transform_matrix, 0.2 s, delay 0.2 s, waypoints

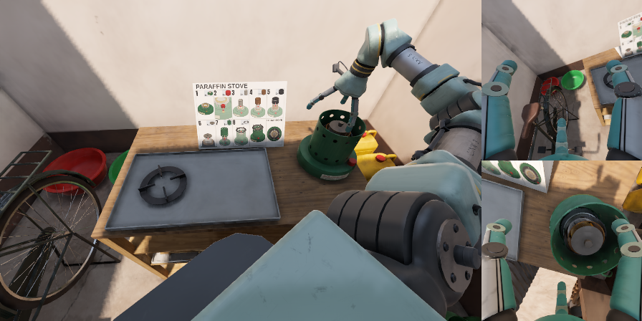R 333 -671 1121, 15 3 -99, -75 -65 -13, 142, tips 0 -88 143, 76 44 143, -75 43 144. L 474 309 1394, 86 -38 -35, -39 -92 5, 142, tips 0 82 147, 71 -41 147, -71 -41 147. Base. Head -38 49. Camera 85 -50 1519, 52 -41 -75, -62 -78 0
right matrix: 0.648 -0.747 0.146 0.333 -0.758 -0.652 0.025 -0.671 0.076 -0.127 -0.989 1.121; gripper: 0.142; thumb: 0.000 -0.088 0.143; index: 0.076 0.044 0.143; middle: -0.075 0.043 0.144
left matrix: 0.336 -0.391 0.857 0.474 -0.095 -0.919 -0.382 0.309 0.937 0.047 -0.346 1.394; gripper: 0.142; thumb: 0.000 0.082 0.147; index: 0.071 -0.041 0.147; middle: -0.071 -0.041 0.147
base: 0.000 0.000 0.000
head: -0.668 0.850

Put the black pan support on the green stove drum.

right matrix: 0.388 -0.875 0.289 0.371 -0.921 -0.384 0.073 -0.596 0.047 -0.294 -0.955 1.124; thumb: 0.000 -0.083 0.147; index: 0.071 0.041 0.146; middle: -0.071 0.041 0.146
left matrix: 0.337 -0.402 0.852 0.474 -0.099 -0.915 -0.392 0.309 0.936 0.047 -0.348 1.394
base: 0.000 0.000 0.001
head: -0.667 0.850
